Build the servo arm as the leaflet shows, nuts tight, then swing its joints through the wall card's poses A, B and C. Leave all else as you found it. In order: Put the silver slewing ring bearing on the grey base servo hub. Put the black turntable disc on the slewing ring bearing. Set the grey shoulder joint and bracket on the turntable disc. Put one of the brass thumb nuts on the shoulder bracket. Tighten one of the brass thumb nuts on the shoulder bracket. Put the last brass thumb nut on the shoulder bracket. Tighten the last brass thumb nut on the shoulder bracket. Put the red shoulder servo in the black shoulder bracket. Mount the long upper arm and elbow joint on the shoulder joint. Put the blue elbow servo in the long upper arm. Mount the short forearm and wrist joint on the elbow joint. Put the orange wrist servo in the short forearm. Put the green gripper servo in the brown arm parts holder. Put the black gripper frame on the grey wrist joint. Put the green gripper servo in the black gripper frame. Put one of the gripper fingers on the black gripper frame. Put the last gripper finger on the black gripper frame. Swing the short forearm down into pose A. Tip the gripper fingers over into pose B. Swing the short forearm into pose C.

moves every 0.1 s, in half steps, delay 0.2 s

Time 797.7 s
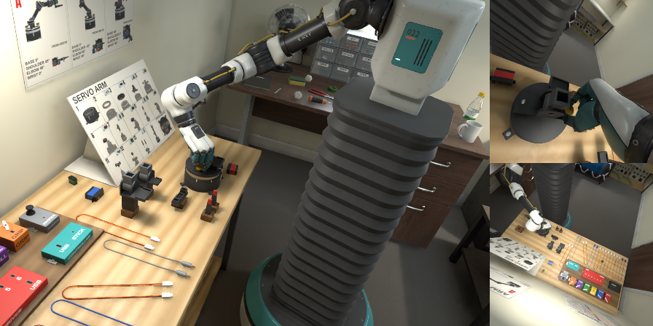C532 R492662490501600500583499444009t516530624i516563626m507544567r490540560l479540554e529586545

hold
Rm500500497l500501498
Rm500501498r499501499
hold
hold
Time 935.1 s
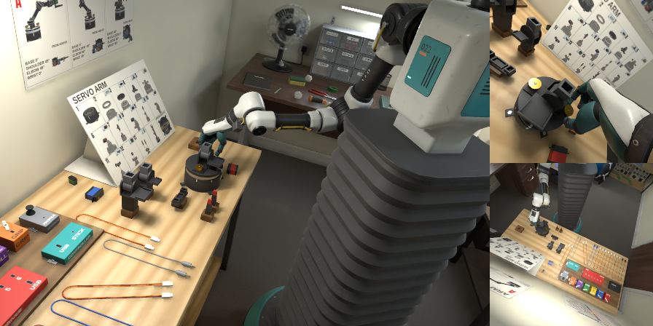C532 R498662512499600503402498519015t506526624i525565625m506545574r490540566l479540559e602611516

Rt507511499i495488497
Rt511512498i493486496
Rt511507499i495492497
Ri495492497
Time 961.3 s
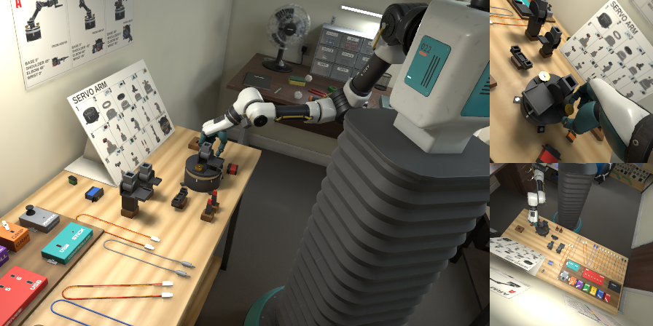C532 R498663512500600500400500491019t515523625i515570625m506544574r490540566l479539559e602607525

Rt500513500i500489500
Ri500489500
Rt501506498i501495498
Rt502516494i503485494m500500497r500500497l500500498
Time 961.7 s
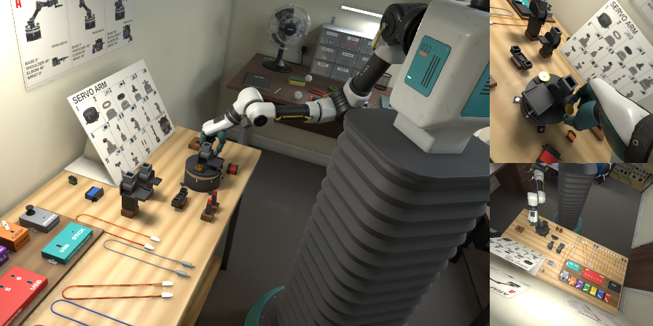C532 R498662512500600500400500491009t514530626i515564626m506544574r490540566l479539559e602607526

Rt502520492i503481492
Rt503525490i504476490m500500497r500500497l501500497
Rt503527489i504475489m500500497r500500497
R500496498500502500500t503529488i505473488m500500497l501501498
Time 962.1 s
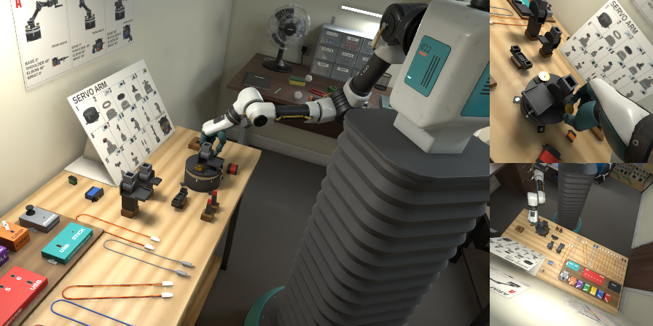C532 R498663512500600500400500491007t515531624i516563625m506544571r490540563l479540557e602607525

R500496498500510500500m500500497r500500497l500500498
R500496498500518500500
R500496498500520500500m500500497r500501497l500500498
R500496498500520500500
R500496498500520500500t505529488m500500497r500501498l500501498
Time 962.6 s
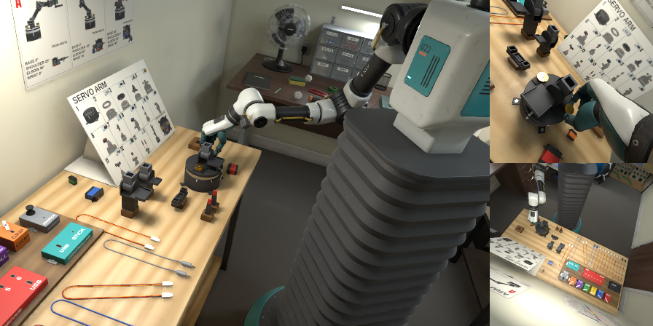C532 R498663512500600500400500501007t513532624i516563625m507544567r490540559l479540554e602608523

R500496500500522500500
R500496500502522500500t507529488m500501498r500501498l500501498
R500496500502522500500
R500496500502520500500t509529488m500501499r500501499l500501499
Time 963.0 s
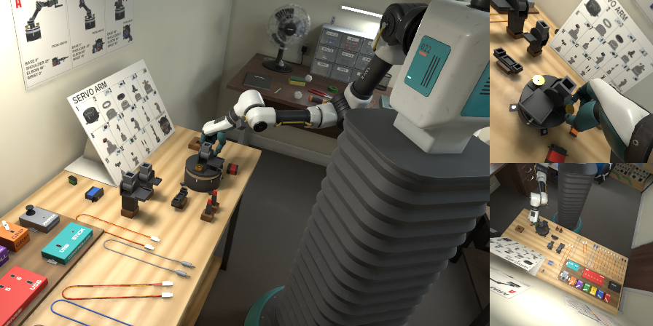C532 R498663512500600499401500513007t511532624i516563625m507544564r490541557l478541552e602610519

R500496500500522500500
R500496500500522500500t511529488r499502499
R502496500500520500500
R502496500502514500500
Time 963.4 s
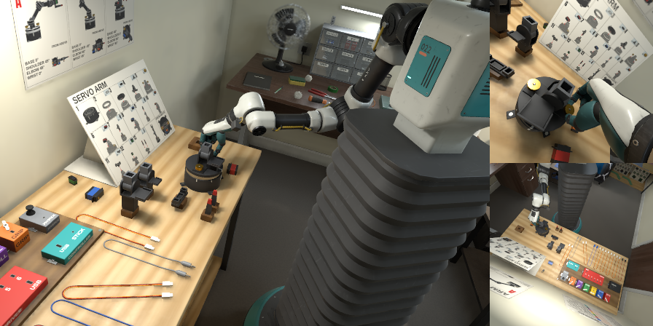C532 R498663512500600500404500529007t509532624i517563625m507545563r490542556l478542551e602611515

R502496500502510500500t513529488
R502496500500508498500
R502496500500508498500t514529488i503474489
R502496500500508500500
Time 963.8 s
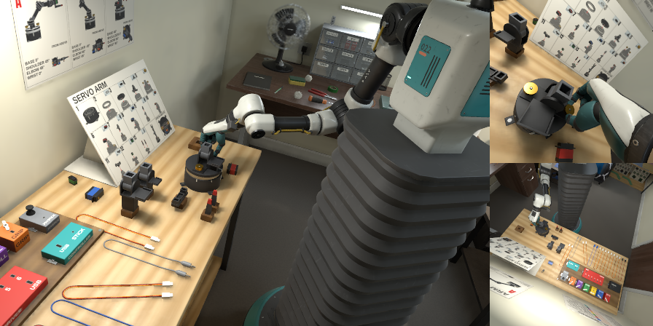C532 R498663512499600500407499536007t509532624i517563625m507545563r490543555l478542551e602612513

R502496500500508500500t515530488
R502496500500508500500
R500496500502508500500
R500496500502508500500
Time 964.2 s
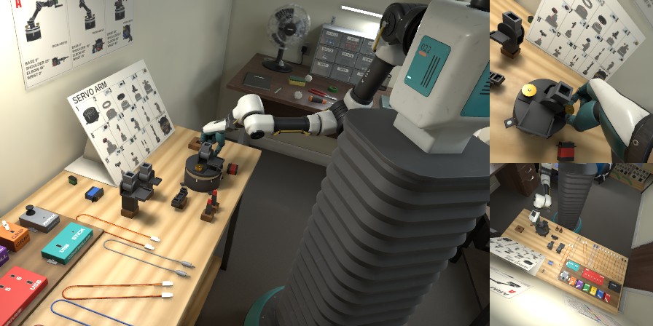C532 R498663512500600500409500541008t511531624i517563625m507545563r490543555l478542551e601612512

R500496498500500500500
Rt515531487
hold
hold
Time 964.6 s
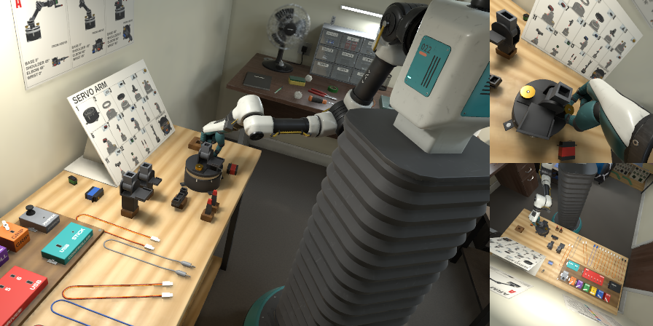C532 R498663512500600500409500542008t511531624i517563625m507545563r490543555l478542551e601612512

hold
Rt512525491i502479492
Rt505510498i500492498
Rt500499500i500501500
Rt501497500i501503500
R502498499t501496500i500505500
R502498499500500500500t503489500i500510500m500499505r500499502l500500502
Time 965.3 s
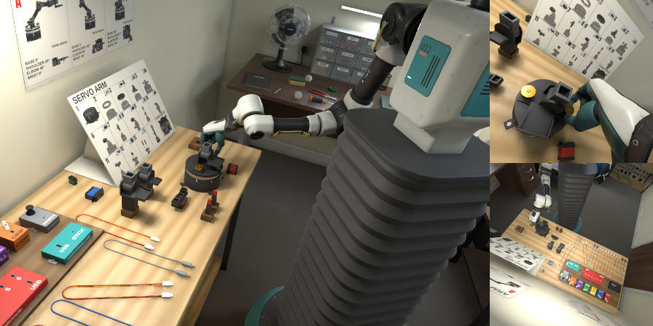C532 R498662512500600500409500541011t510529624i516564625m507545563r490543555l478542551e601612512

Rt503491500i499508500m500499506r500498506l501498505
Rt503495500i499503500m500500506r500498504l501497505
Rt502500500m500500506r500499507l501498505
Ri499499500m500499505r500499505l500500503
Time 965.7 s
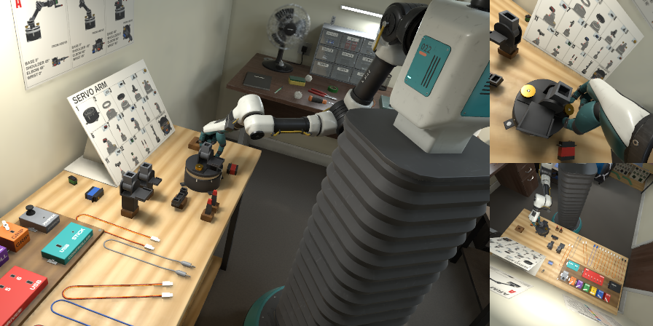C532 R498662512499600500409500541025t514519624i516574625m507544569r490541560l478540555e601612512

Rr500499504l500500502
Rm500500502r500500502l500500502
Rr500500501
Rl501500501
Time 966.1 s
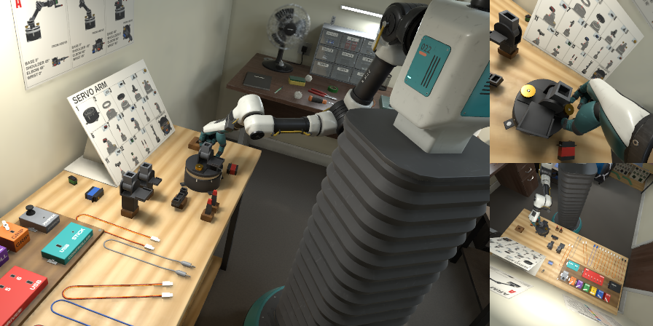C532 R499663512500600500409500541023t515520624i515573625m507544574r490540566l478539560e601612512

R500488498
R500468498
R500454498500496500500
R500454498500488500500
R505466497500476500500
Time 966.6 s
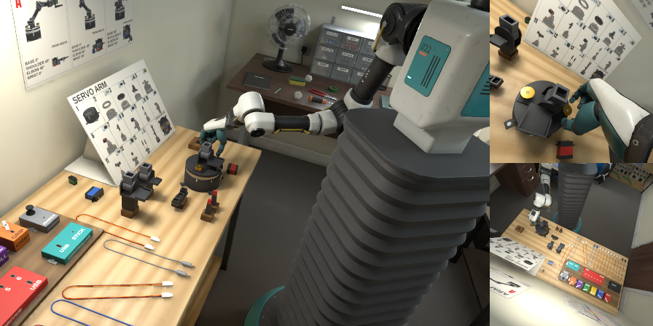C532 R498658512499600500409500541023t515520624i515573625m507544574r490540566l479539560e601612514

R511476498500468500500
R517484498500462500500
R518494500500460500500
R520500501500460500500
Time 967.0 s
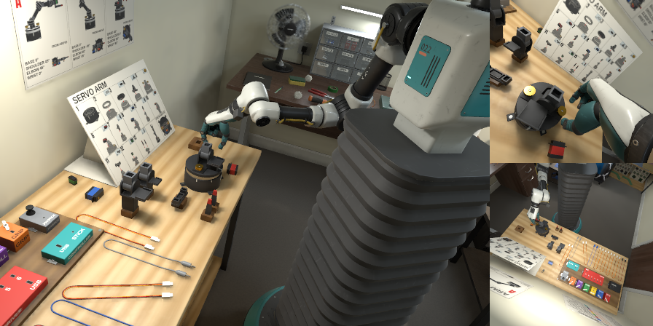C532 R500653512500600500402500522023t515520624i515573625m507544574r490540566l479539560e604609522

R522504503500460500500
R522506503500460500500
R519506505500460500500
R519506505500460500500
